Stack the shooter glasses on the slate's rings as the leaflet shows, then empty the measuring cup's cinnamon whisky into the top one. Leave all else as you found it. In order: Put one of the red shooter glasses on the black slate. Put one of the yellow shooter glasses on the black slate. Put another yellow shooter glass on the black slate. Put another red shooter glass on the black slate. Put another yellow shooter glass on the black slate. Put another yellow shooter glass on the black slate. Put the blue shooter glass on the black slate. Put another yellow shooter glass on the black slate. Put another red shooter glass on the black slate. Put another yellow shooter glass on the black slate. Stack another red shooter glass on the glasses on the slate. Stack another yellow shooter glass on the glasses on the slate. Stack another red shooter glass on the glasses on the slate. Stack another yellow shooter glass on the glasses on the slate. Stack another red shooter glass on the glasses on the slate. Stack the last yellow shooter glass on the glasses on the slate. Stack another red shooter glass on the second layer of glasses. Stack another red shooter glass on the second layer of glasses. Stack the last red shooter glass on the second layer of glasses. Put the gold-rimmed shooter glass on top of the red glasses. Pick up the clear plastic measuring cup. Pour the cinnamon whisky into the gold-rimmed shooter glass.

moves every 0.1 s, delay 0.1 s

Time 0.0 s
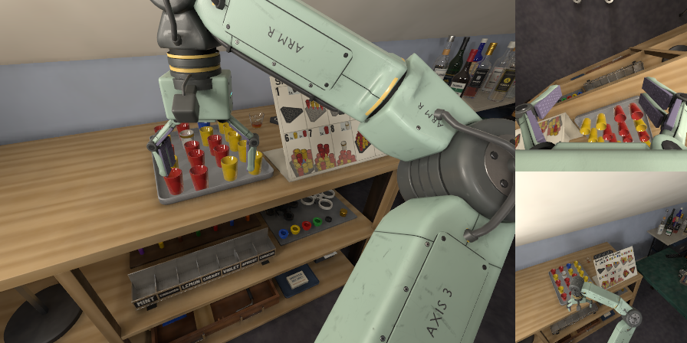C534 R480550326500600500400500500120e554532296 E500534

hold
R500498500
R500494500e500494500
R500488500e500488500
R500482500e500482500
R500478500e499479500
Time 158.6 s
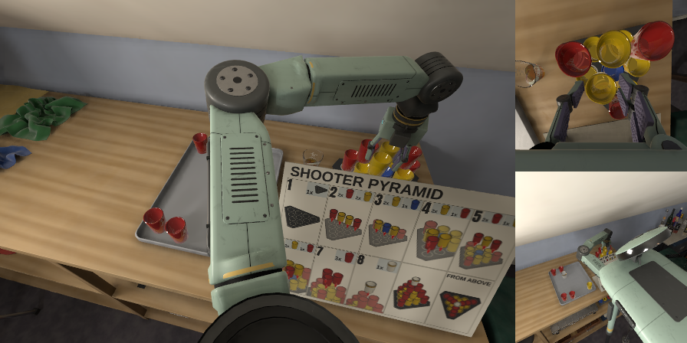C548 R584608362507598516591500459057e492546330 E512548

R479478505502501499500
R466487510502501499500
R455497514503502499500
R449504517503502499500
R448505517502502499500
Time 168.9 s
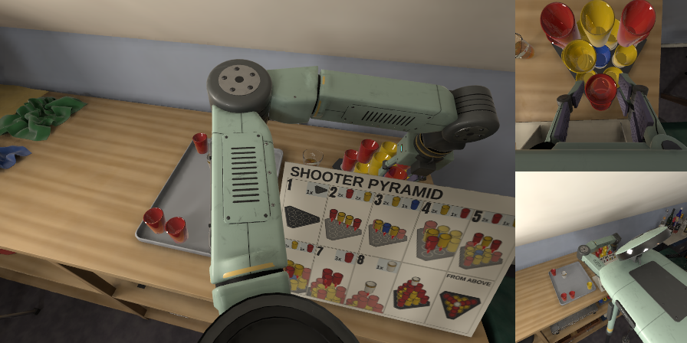C548 R589609348509594533597500475057e493546330 E512548

R499487498
R497481496500501500500
R493479494500504500500
R490484493500509500500
R489491493501515500500
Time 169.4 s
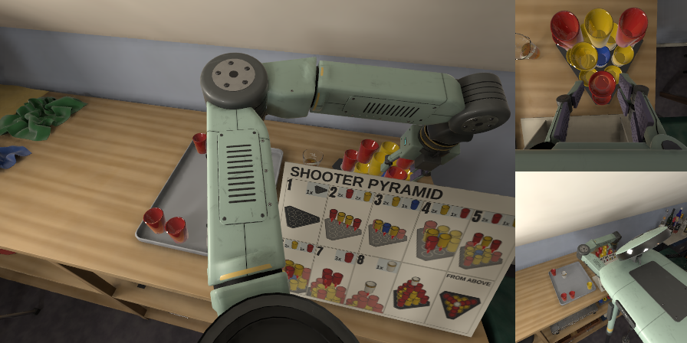C548 R588603347509594533597500474057e491543328 E512548

R489496493501518500500
R488498495501519500500
R487499496501519500500
R486500496501519500500
R485499496501519500500
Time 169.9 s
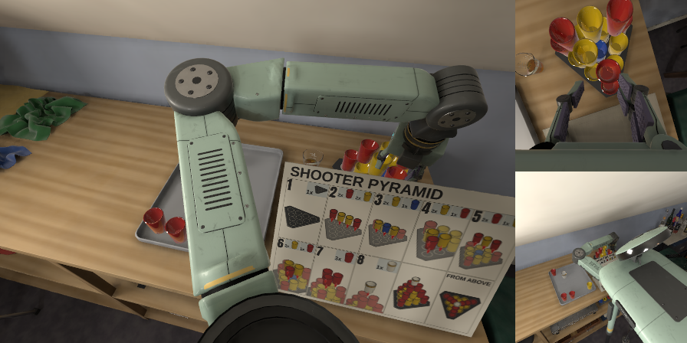C548 R581599343520593530583500445057e479545326 E512548

R483499497500518500500
R481499498500519500500
R479499498500519500500
R478498499501519499500
R477498499501519499500
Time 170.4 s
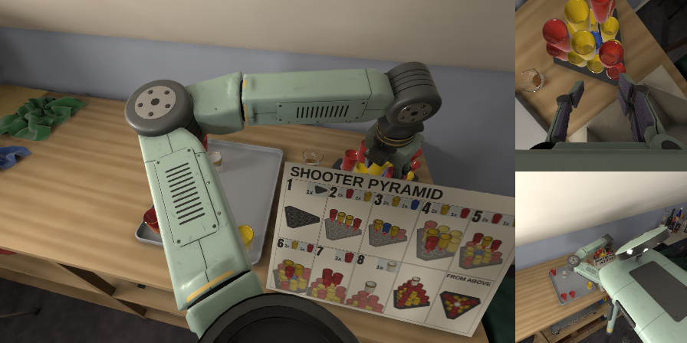C548 R572599341529593523559501420057e464552322 E512548

R474498500500519500500e472521488
R471497502500519500500
R467496503500519499500
R464496503501518499500
R459495503501519500500
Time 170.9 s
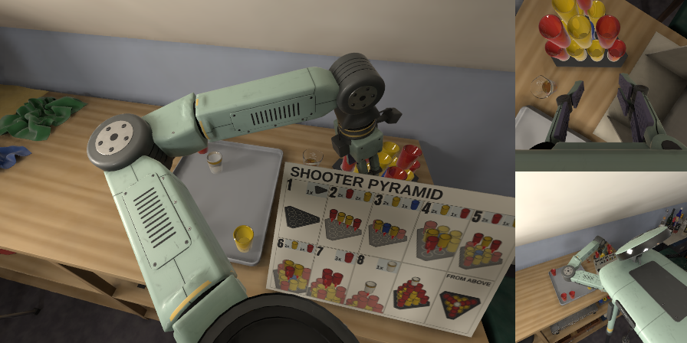C548 R557597342537592512529501404057e449562315 E512548

R454495504500519500500
R450494504500518500500
R448495503500517500500
R446496500500515500500
R445499497500513500500
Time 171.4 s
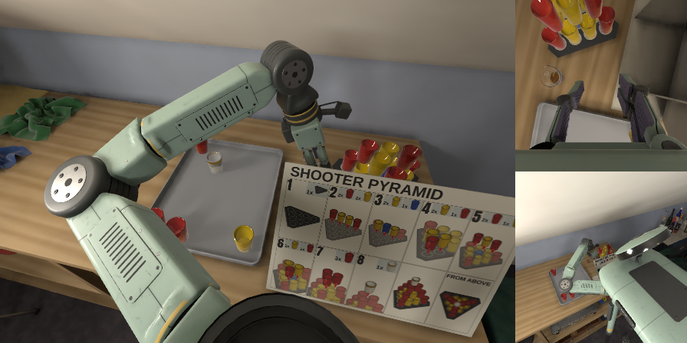C548 R533594343541591501496503400057e435572302 E512548

R448504490500511500500
R454511480500510500500
R461518471500510500500
R469523463501510500500e480514455
R476526459500510500500e481511452
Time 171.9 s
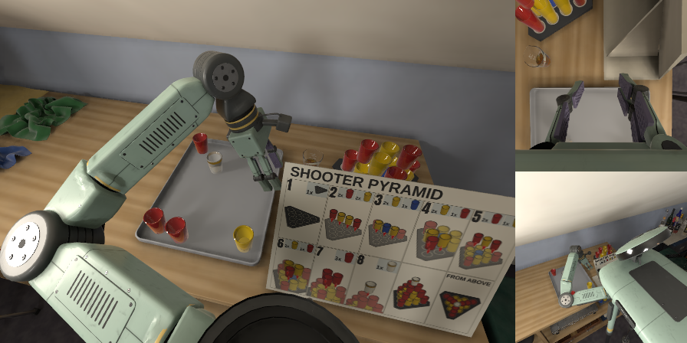C548 R507598336542591493476504403057e423582284 E512548

R477526458499510500500e486514454
R476523461499510500500e488507453
R475519466500509500500e491503455
R476514473500508500500e494500462
R480509481499506500500e495494470
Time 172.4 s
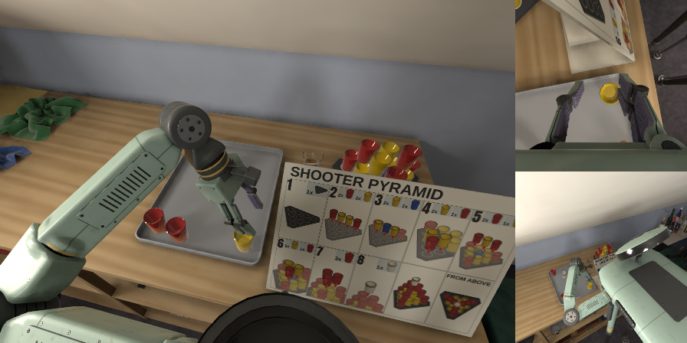C548 R496609317541590488461505408057e416587258 E512548

R486505489499504501500e496488481
R493502495e498492491
hold
hold
hold
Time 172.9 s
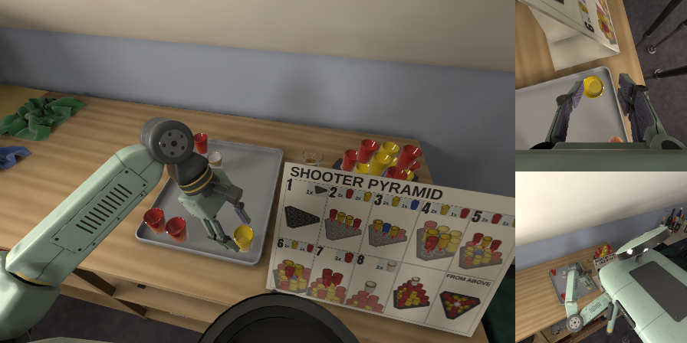C548 R488612310540590484454505412057e414585249 E512548

R500500500500500500465
hold
hold
hold
hold
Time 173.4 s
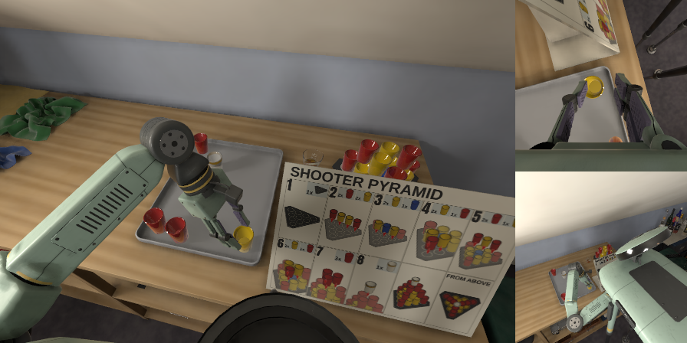C548 R488613310540590484454505412041e414585249 E512548

hold
hold
hold
R500505500
R500513500
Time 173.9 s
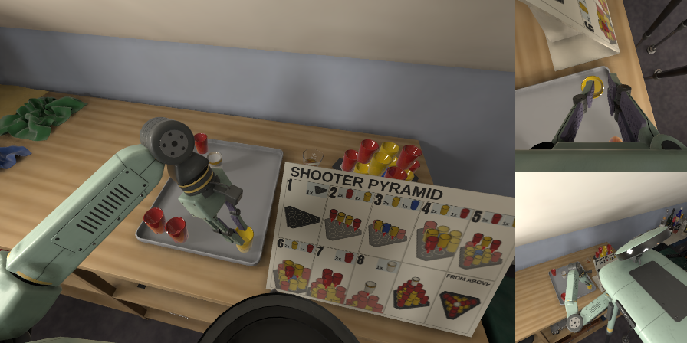C548 R488613310540590484454505412022e414585249 E512548

R501519500
R501524500
R500523500
R499519500500500501500
R500513500
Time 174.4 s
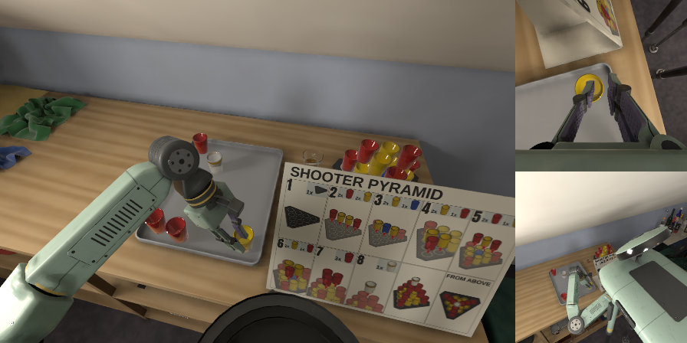C548 R489622310540590484454505411022e415591247 E512548

hold
hold
hold
R500500500500500500478
hold
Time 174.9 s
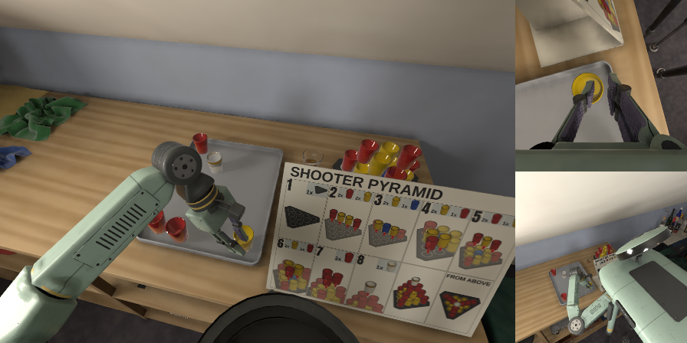C548 R489626310539591484454504412022e416592247 E512548

hold
hold
hold
hold
hold
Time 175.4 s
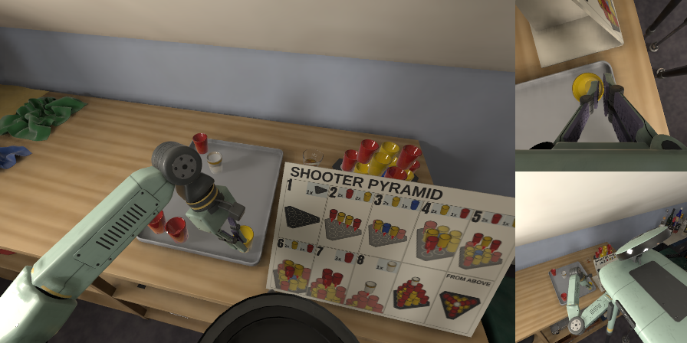C548 R489626310539591484454505412006e416592247 E512548

hold
R499495500
R500485500
R501474501
R503465501
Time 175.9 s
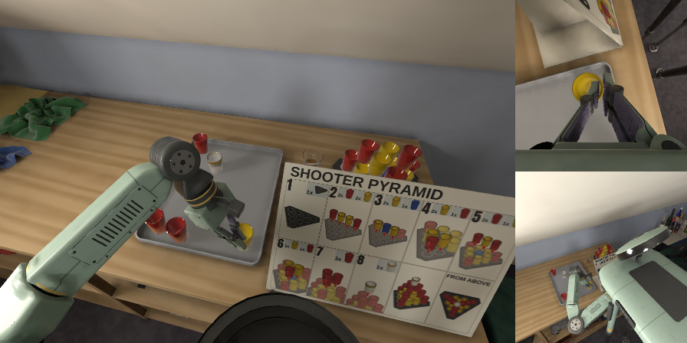C548 R489621310539591484454504411006e415591247 E512548

R508465504499496500500
R516471508500488499500
R523478517500482499500
R526481529500481499500
R525482540500482500500
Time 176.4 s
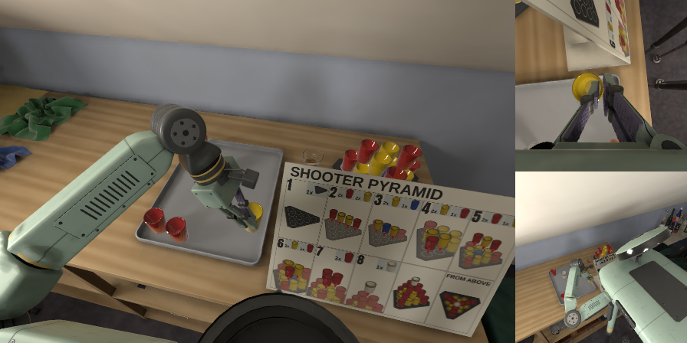C548 R495607314541591490467504406005e414580254 E512548

R521483547500482500500
R521483549501482499500
R525483548501482499500
R532485544501483500500e517471539
R538486539501484500500
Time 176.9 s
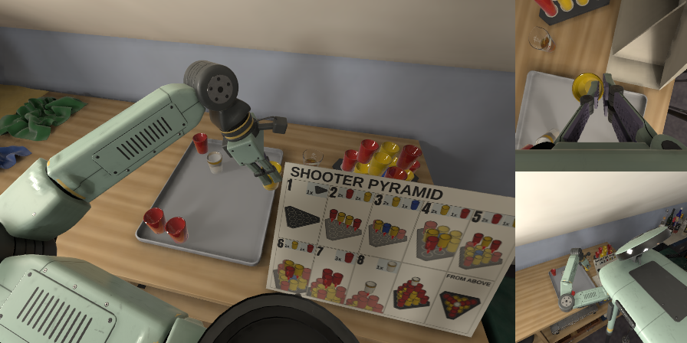C548 R509597339542591504502503400005e419568275 E512548

R544487533501485500500
R548489527501486500500
R552490522501487500500
R552492517501488500500
R555492514501489499500
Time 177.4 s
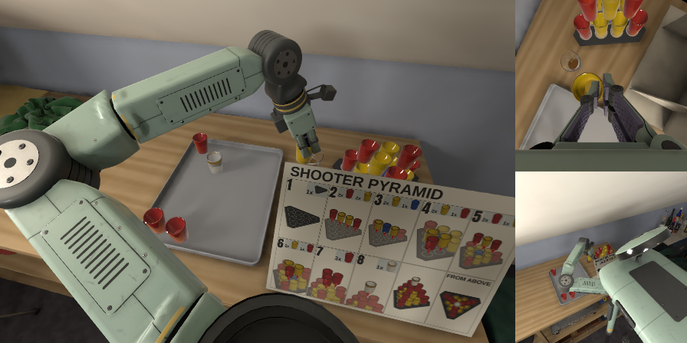C548 R533591354539591514527503404005e432552296 E512548

R555494511501491499500
R555495509501492500500
R556495507501492500500
R557496505501492500500e547496531
R556498504501492500500e547502529
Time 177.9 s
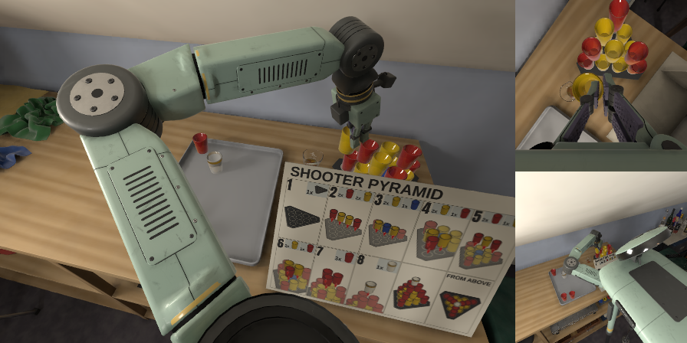C548 R562588359536591521542504409005e454541312 E512548

R557500502501492499500e550506528
R556501499501493500500e551506524
R551504495500493500500e548503518
R546506492500493500500
R537508490501494500500
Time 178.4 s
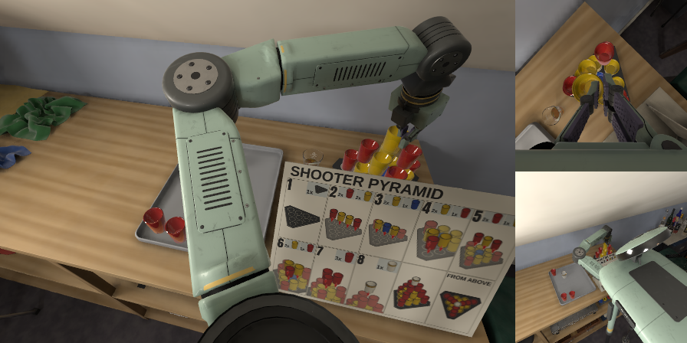C548 R589588359533591525553504415005e480542326 E512548

R526509489501496500500
R514508492
R505504496500499499500
hold
hold
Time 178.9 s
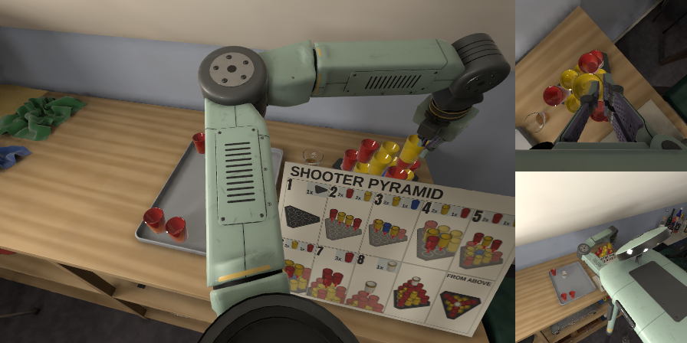C548 R601592355532591528558504419005e492541328 E512548

R500500500
R500506500501500502500
R501517499502500505500
R501528499502500505500
R501534499
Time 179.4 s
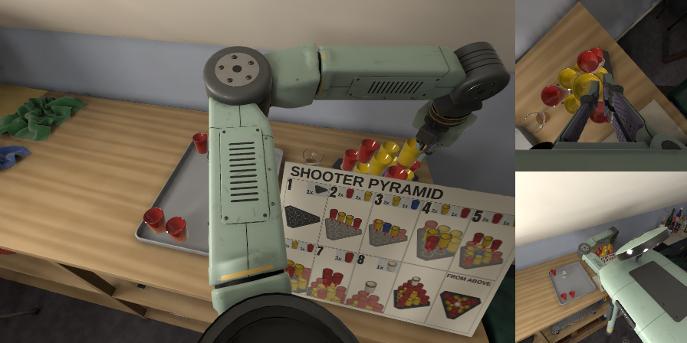C548 R601595355529591529558507419005e493541328 E512548

R499533500
R499526499
R500516500
R500506500
hold
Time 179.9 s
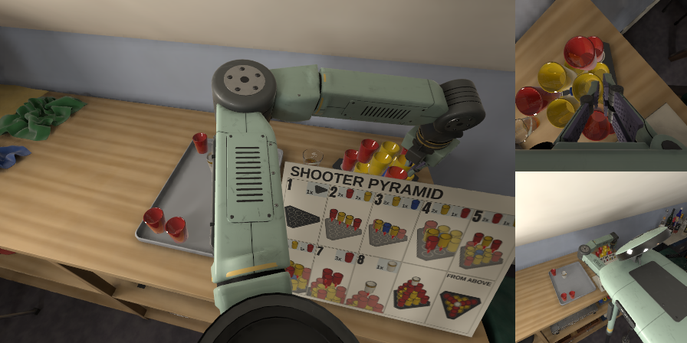C548 R601609354527591530558509419005e494547330 E512548

hold
R500501500499500501510
R500501500499500501509
R500501500500500500500
R500500500
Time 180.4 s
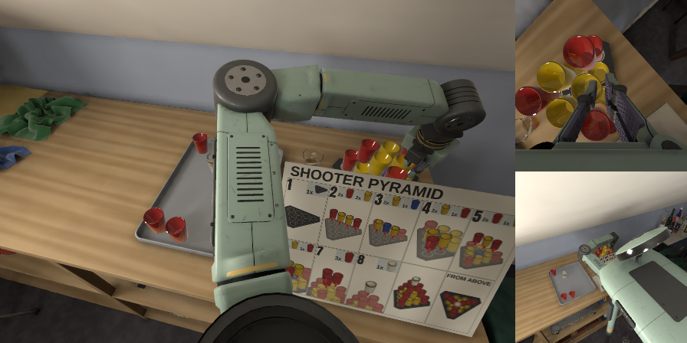C548 R601609354527592529558509419013e495547330 E512548

R500498500
R499490498
R496481497
R491472497501499499500
R487471498501498498500
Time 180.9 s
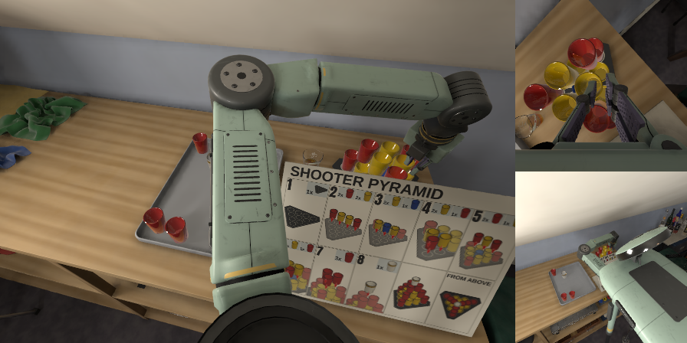C548 R600605354527592530558509419015e494545329 E512548

R491481499
R496493499
hold
R500500500
R497499501500499499540
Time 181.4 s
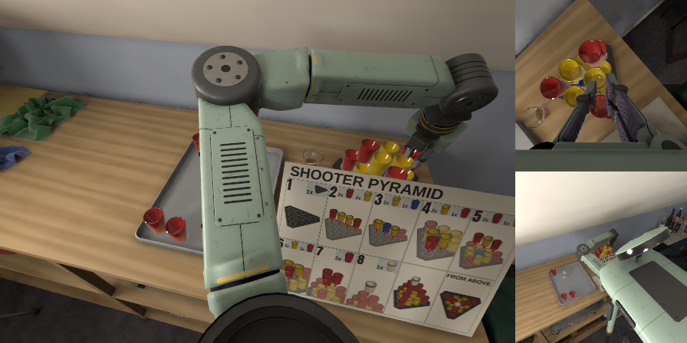C548 R597597353528591531560508420015e489541327 E512548

R481498506502495495540
R463498512505491492540
R451499517506490491540
R447502519505491492535
R447504519504493493500
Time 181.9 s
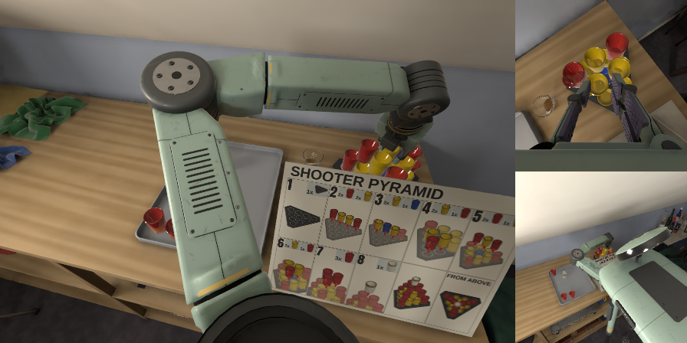C548 R581597358534585540570506429039e474541323 E512548

R446505519504494495500
R446504519503495496500
R448504519503495496500
R447505519503495496500
R447505519503495497500
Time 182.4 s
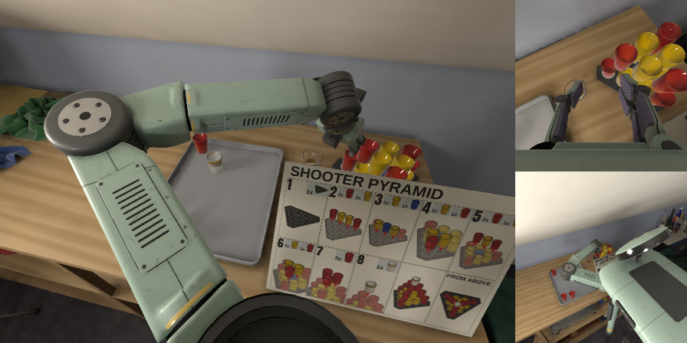C548 R556599367537579549577504436061e447548310 E512548

R446505519503496497500
R447505518503496497500
R448505518503496497500
R447505519503496498500
R447505518503497498500
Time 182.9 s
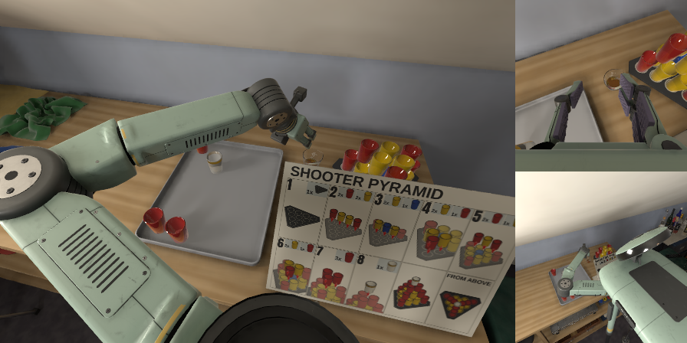C548 R525601378537574556582502443061e429557293 E512548

R446506518502497498500
R446506518502497498500
R447506519502496498500
R447506518502497498500
R446506518503497498500
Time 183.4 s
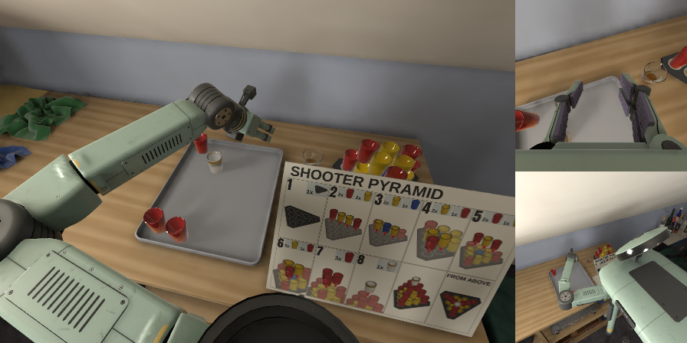C548 R497604387537570561585501447061e421566279 E512548

R447507518503497499500
R446508518502497499500
R448507518502497498500
R448507517502497498500
R453508516502498499500
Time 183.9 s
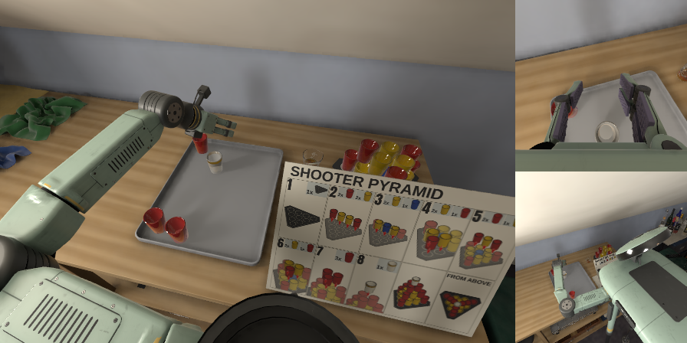C548 R472608396536567565587501451061e418575271 E512548

R459507514502498500500
R467506511501498500500
R476504508
R487502505501499500500
R496501502
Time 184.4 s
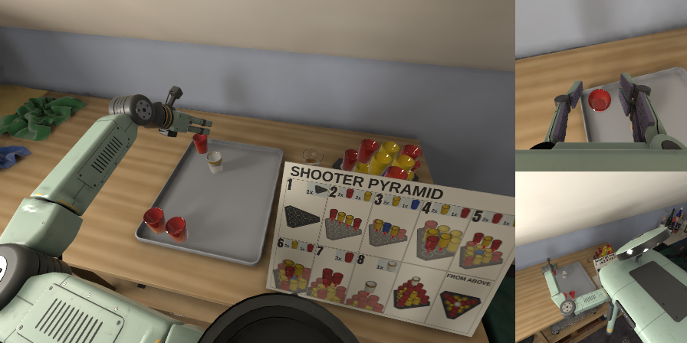C548 R451611402536565568588500453061e418581272 E512548

hold
hold
R500508499499500500500
R500517499
R500524500
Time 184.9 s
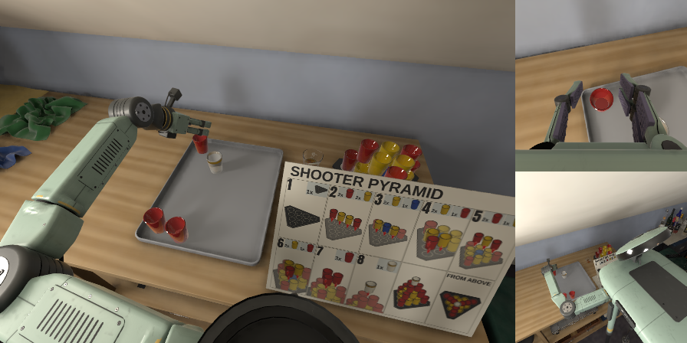C548 R451613402535565568589500454061e418582272 E512548

R500526500500499499500
R500522500
R500517500500500500500
R500509500
hold
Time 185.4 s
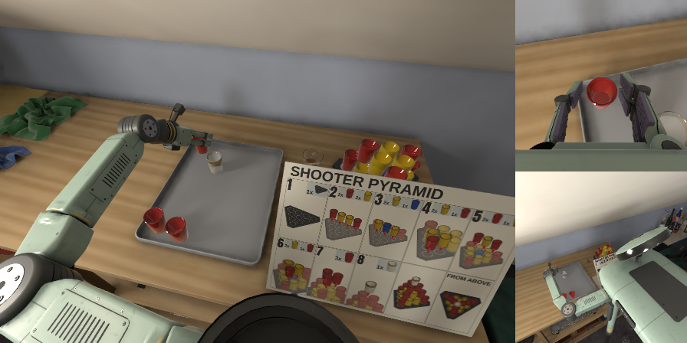C548 R451624402535564568589500454061e419588271 E512548

hold
hold
R500500500500500500479
hold
hold
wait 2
